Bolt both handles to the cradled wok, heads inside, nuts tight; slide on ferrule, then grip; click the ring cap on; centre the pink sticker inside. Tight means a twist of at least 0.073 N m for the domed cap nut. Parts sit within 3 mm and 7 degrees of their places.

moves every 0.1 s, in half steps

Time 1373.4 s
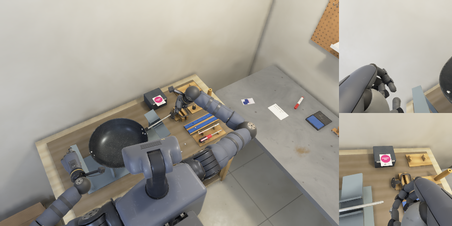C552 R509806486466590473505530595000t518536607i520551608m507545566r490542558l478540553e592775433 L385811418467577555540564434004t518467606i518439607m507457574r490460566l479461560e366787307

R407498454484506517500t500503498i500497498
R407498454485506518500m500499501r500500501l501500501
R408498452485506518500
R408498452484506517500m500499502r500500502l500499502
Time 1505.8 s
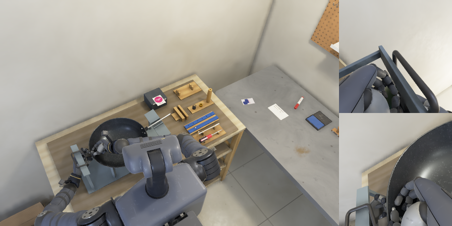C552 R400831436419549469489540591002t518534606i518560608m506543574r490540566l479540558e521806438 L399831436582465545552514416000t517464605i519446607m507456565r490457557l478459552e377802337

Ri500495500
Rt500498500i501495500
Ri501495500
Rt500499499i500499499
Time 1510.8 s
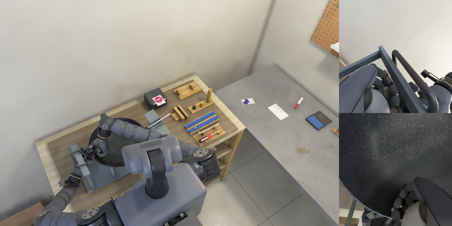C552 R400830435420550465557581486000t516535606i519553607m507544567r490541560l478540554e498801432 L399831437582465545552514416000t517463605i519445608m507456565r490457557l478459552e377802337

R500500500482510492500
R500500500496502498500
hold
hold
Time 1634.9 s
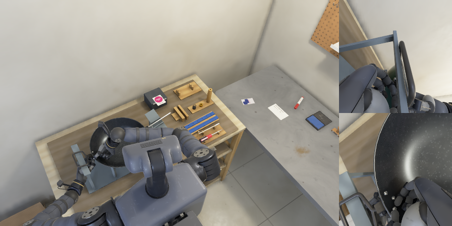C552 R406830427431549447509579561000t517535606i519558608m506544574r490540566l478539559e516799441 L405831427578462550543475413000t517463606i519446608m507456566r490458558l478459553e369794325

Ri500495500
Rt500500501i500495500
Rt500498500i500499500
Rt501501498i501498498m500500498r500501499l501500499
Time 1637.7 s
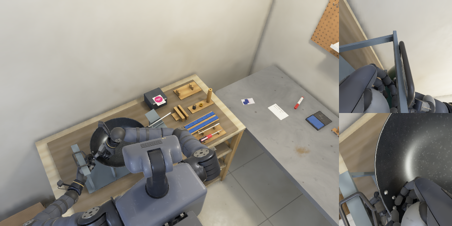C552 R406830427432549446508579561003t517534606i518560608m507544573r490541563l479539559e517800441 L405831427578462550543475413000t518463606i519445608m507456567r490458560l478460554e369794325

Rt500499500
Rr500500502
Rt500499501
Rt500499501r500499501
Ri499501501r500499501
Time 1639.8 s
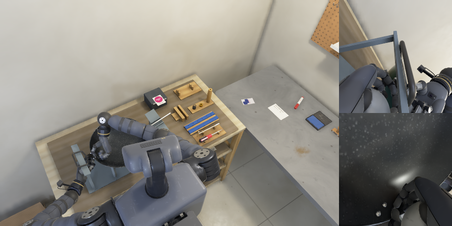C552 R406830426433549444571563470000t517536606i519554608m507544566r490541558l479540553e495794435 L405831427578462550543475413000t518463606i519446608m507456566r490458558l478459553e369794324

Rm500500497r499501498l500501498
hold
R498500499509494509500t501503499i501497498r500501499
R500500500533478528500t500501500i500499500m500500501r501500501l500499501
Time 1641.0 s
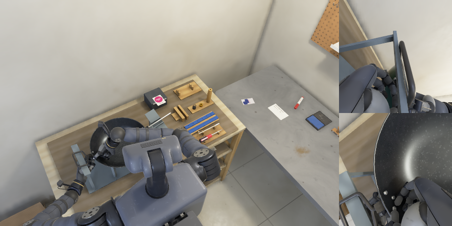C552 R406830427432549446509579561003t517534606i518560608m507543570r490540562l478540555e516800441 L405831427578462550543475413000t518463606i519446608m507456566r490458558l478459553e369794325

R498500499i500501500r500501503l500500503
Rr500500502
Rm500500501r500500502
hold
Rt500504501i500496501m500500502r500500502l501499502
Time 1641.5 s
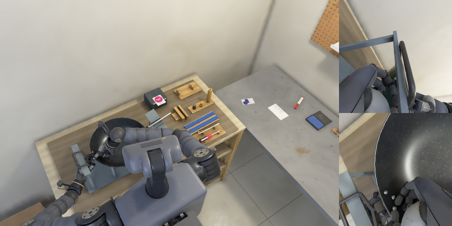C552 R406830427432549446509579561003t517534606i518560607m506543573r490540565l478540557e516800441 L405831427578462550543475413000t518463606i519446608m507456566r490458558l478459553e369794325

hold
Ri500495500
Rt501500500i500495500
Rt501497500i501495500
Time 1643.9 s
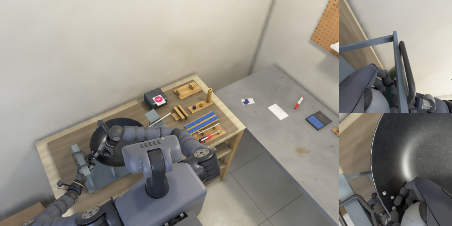C552 R406830427432549446512581558003t518533606i519560608m506543568r490540561l478540554e516799441 L405831427578462550543475413000t518463606i519446608m507456566r490458559l478459553e369794325

R498502499508496506500m500500505r500500504l500500503 Lm500500502l501501501
Rm500500503r500500502l500500502 Li500502499r500500501
Rt499500501r500500502
Rl500500501 Li500503498
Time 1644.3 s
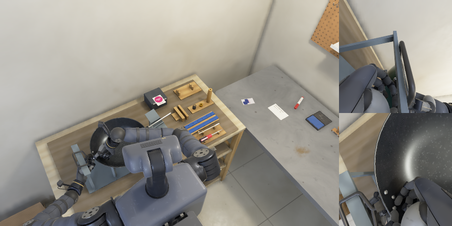C552 R406830427431549446509579561003t518533606i518560607m506543573r490540564l478540557e517800441 L405831427578462550543475413000t518463607i519446608m507456568r490458560l479460554e369794325

Ri499501501l500500501 Lt501496498m500500499
Rt500504500i500496500m500500501r500500501l501499502 Lr499500499l500499499
Ri500495500 Lm500500498
Rt500504500 Lr500500498
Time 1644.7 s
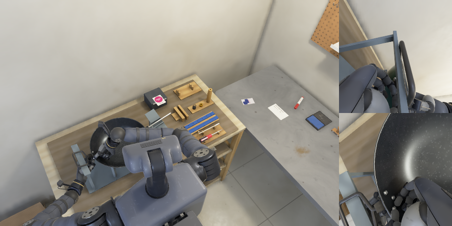C552 R406830427431549446509579561000t518536606i518558608m506543573r490540566l479539559e516800441 L405831427578462550543475413000t518463607i519446608m507456566r490458559l479459554e369794325

R498500499i501495500
Rt500497500i501495500
Rt500498499i500499499
Rt500502498i500498498m500501499r500500499l500500499
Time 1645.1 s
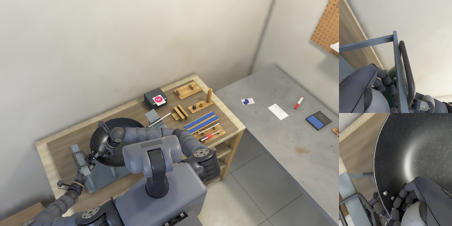C552 R406831427431549446509579561000t517535606i519554608m506543574r490540566l479539559e516800441 L405831427578462550543475413000t518463607i519446608m507456566r490458558l478459553e369794325

Rm500500497r500500497l500500497
Ri501497499
Rm500500497r500500497l500500497 Lt500497498i500502499m500500501r500500501
Rm500500497r500500497l500501498 Ll500501501
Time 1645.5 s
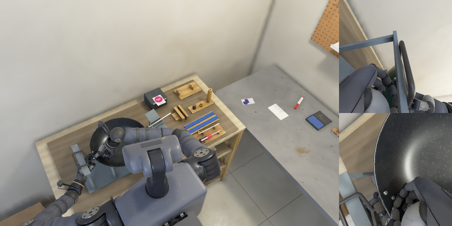C552 R406831427431549446509579561000t517537606i519555607m506543571r491540563l479539556e516800441 L405831427578462550543475413000t518463607i519446608m507456566r490458558l478459553e369794325

Rt500503499i500496499 Lm500500502
Rm500500498r499501498l500501499 Lr500500501
hold
R499498497495502498500
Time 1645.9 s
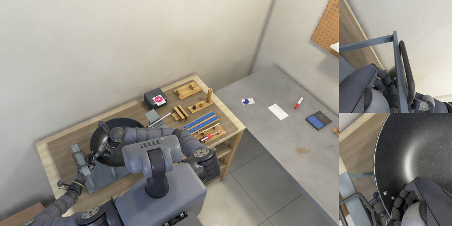C552 R406831427431549446509579561000t517537606i519555608m506543568r490541560l478540555e516800441 L405831427578462550543475413000t518463606i519446608m507456567r490459560l478460554e369794325

R499498497469520477500
R499498497442540454500
R498498495431548443500
R497496497428548441500e430476484
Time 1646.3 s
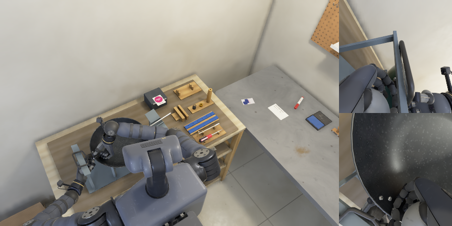C552 R406830427432549446543587525000t517537606i519554608m506543568r490541560l478541555e506797439 L405831427578462550543475413000t518463606i519445608m507456568r490459560l478460554e369794325

R499496497425548442500
R499496497431546445500 Li500503499
R499498497457528465500
R499498497483510488500 Lt501496498m500500499
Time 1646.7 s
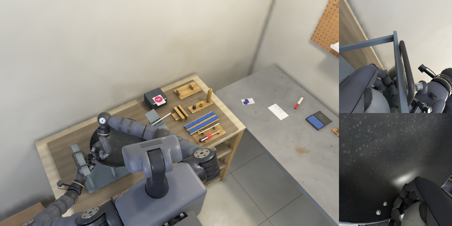C552 R406830427433549444571564471000t517536606i519554608m506543568r490541560l478541555e495793435 L405831427578462550543475413000t518463606i519446608m507456568r490459560l478460554e369794325

Lr499500499l501499499
hold
R501500498505496504500t501503499 Lm500499499r500499499
R502500501528482521500t500501500i500499500
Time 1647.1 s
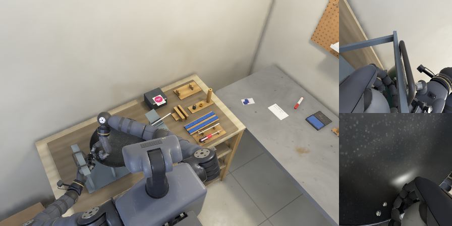C552 R406830426433549443571564471000t517536606i519554608m506543568r490541560l478541555e495793435 L405831427578462550543475413000t518463606i519446608m507456566r490458559l479459553e369794324

R502500501552466541500t500499500i500501500
R504502502565456551500t500497500i500502500e560516523
R504502502569454555500t500496500i500504499
R503502503570452558500i499505500m500500501r500500501
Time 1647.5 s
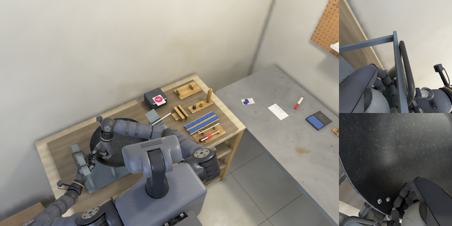C552 R406830427432550445545586523001t517534606i519556608m506543568r490541560l478541555e506797439 L405831427578462550543475413000t518463606i519446608m507455566r490458559l479459553e369794325

R503500503568454555500t500499500m500500502r500500502l500499502
R500500500547468537500m500501503r500499504l501498503e546508510
R497502497522484519500m500501503r500500504l501499504
Rm500500502r500500502
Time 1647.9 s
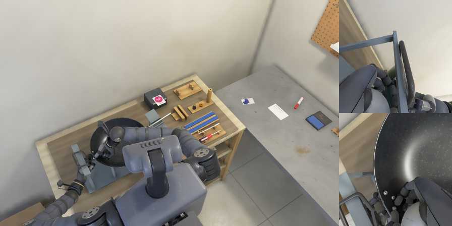C552 R406830427432549446509579560004t517533606i518560608m506544570r490540564l479539558e516799441 L405831427578462550543475413000t518463606i519446608m507455566r490458559l479459553e369794325

R499502497502500501500m500500502r500500502
Ri500501500m500500502
hold
Rt500504500i500496500m500500502l500500501
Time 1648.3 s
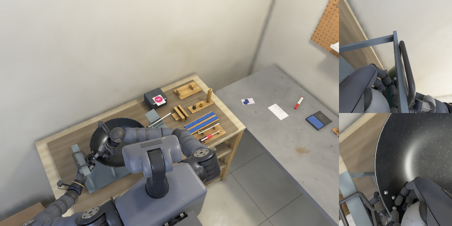C552 R406830427432549446509579561003t517534606i518560607m507544573r490540566l479539559e516799441 L405831427578462550543475413000t518463606i519446608m507455566r490458559l479459553e369794325

hold
R500500500
Rt500500501i500496501
Rt500497500i500496500
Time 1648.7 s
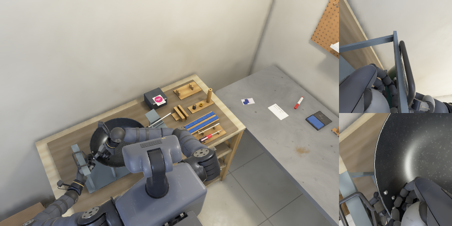C552 R406830427432550446509579561000t517537606i519556608m507544574r490540566l479539560e516799441 L405831427578462550543475413000t518463606i519446608m507455566r490458559l479459553e369794325

Ri500495500
R498500499495504498500t500500499i500499499
R499498497469520477500t501504499i501497498m500500498r500501498l500500498
R499498497442538454500t501504499m500500497r500500497
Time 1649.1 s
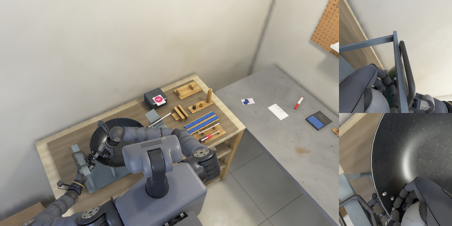C552 R406831427431549446519583552000t517535606i519554608m507544574r490540565l479539559e514799441 L405831427578462550543475413000t518463606i519446608m507455566r490458559l479459553e369794325

R497496497429548444500t501505498i501496498m500500497r500500497l501500497
R497496497428550441500i500497498m500500497r500500497
R499496497428548441500m500500497r500500497l501501498e431474482
R499496497431546445500t501503499m500500497r500501498l500501498
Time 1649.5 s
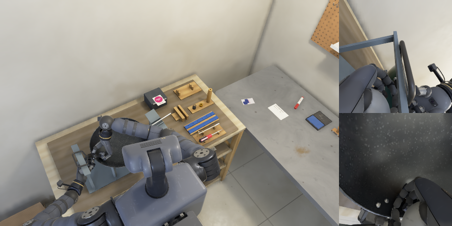C552 R406830427433549445563577492000t517536606i519554608m507544569r490540562l479539556e499795437 L405831427578462550543475413000t519463606i519446608m507455566r490458559l479459553e369794325

R499496497457530465500r500501498
hold
R501500498498500499500
Lt500496498i501504498
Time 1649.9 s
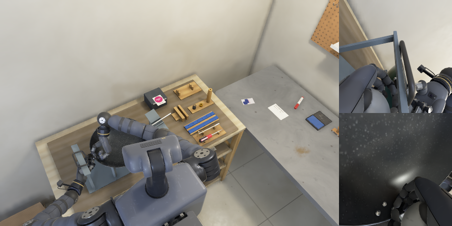C552 R406830426433549444572563470000t518536606i519554607m507544568r490541560l479540555e495793435 L405831427578462550543475413000t519463606i519446608m507455566r490458559l479459553e369794325

hold
R500500500505498504500i500497499
R502500501526482520500t500501500i500499500
R504500502550466540500t500499500i500501500
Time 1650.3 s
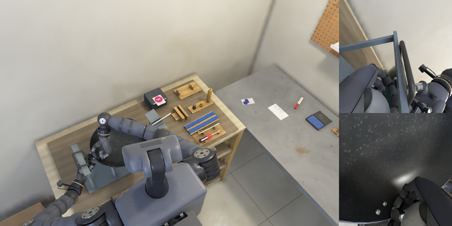C552 R406830426433549444569570479000t518536606i519554608m507544568r490541560l479540555e497794436 L405831427578462550543475413000t518463606i519446608m507455566r490458559l479459553e369794325

R503500503565456551500t500497500i500502500
R503500503569454555500t500496501i500504500 Lt500497499
R503502503571452556500t500498500e570516520 Li500503499
R502502501568454555500i499504500m500500503r500500502l500500502 Lm499501501r500501501l500501501
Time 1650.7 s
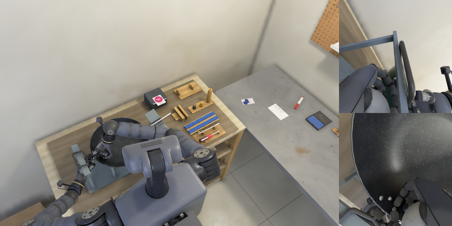C552 R406830427432550446532586539003t518533606i519558608m507544568r490541560l479540555e510798440 L405831427578462550543475413000t518463606i519446608m507455566r490458559l479459553e369794325

R499500497544468538500m500500504r500499503l500499503
R497500497522484519500m500500505r500498503 Lm500501502
Rm500500502r500499503l501499503
Rm500500502
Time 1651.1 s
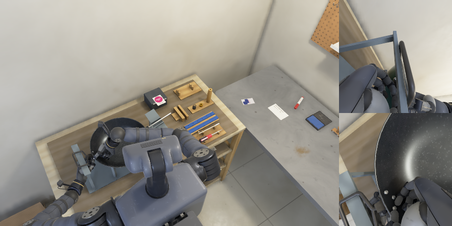C552 R406830427432549446509579561003t518533606i518560607m507544572r490539564l479539558e516800441 L405831427578462550543475413000t518463607i519446608m507457568r490459560l479460554e369794325

hold
R500502500500500500500r500501501
hold
Rt499504501i500497501m499500501r500500501
Ri501496501
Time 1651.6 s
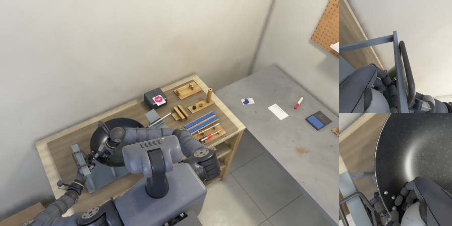C552 R406830427432549446509579561002t518534606i518560608m507543573r490540565l479539559e516800441 L405831427578462550543475413000t518463607i519446608m507457568r490459560l479460554e369794325

Rt500504500i501495500
Ri500495500
Rt500497500i500495500
Rt500498499i500499499 Lt501496498i501503498m500499499
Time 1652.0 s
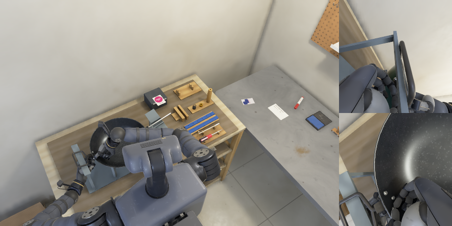C552 R406831427432549446509579561000t517536607i519555608m506543574r490540566l479539559e516800441 L405831427578462550543475413000t518463607i519446608m507457568r490459560l479460554e369794325

Rt501502498i501498498m500500499r500501499l500500499 Lm500499498r499499499l500499499
Ri501498498m500500497r500500497l500500498
Rt501503499i501496499l500500497
Rt500504499i500496498m500500497r500500497
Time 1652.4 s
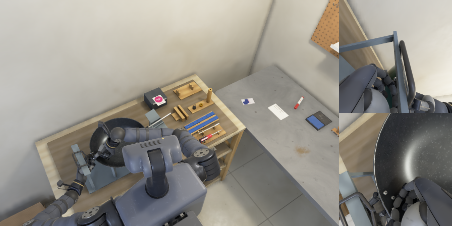C552 R406831427432549446509579561000t518536606i519555608m506543571r490540563l479539558e516800441 L405831427578462550543475413000t518463606i519446608m507456566r490458559l478459553e369794325

Rt500505498i500495497m500500497r500500497l501501497
Rm500500497r500500497 Lr500500499
Rt501503498i501496498m500500497r500500497l500501498 Lt500497499i500503499
Rr499501498
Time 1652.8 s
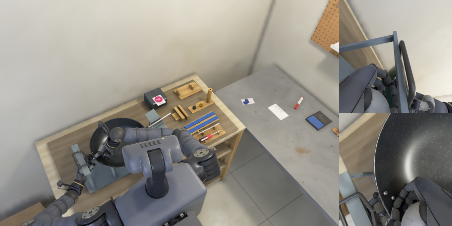C552 R406831427432549446509579561000t517537606i519554608m506543568r491540560l479540554e516800441 L405831427578462550543475413000t518463606i519446608m507456566r490458558l478459553e369794325

R499498497495504496500m500501499 Lt500496498
R499498497469522475500t500503499r500501500 Lt501496498
R499498497442540454500e442480493
R499498497429548444500
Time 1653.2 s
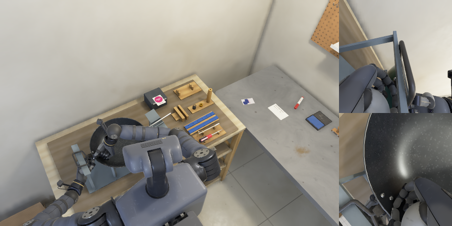C552 R406830427432550446531586540000t517536606i519554608m506544567r490541559l478540554e510798440 L405831427578462550543475413000t518463607i519446608m507456566r490458558l478459553e369794325

R499496497427548443500
R499496497427548443500
R499496497431546445500
R499498497457528465500
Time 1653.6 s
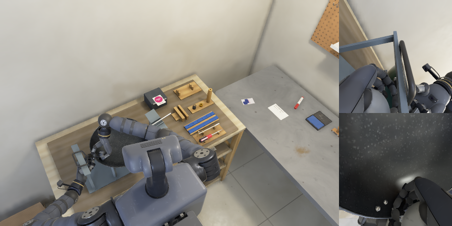C552 R406830427433549444569569477000t517536606i519554608m506544567r490541559l479540554e496794436 L405831427578462550543475413000t518463607i519446608m507456566r490458558l478459553e369794325

R499498497484510486500
hold
R501500498
hold
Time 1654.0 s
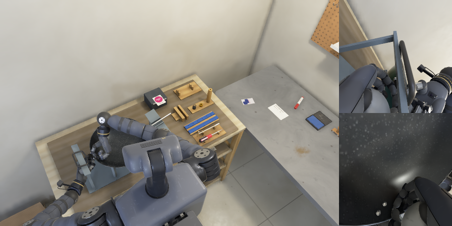C552 R406830426434549444572563470000t517536606i519554608m506544567r490541559l479540554e494793435 L405831427578462550543475413000t518463607i519446608m507456566r490458558l478459553e369794325

R501500498505498504500t501502499i500497499
R502500501525482522500t500501500i500499500
R504500502550466540500t500499500i500501500
R504502502565456551500t500498500i500502500e561514525
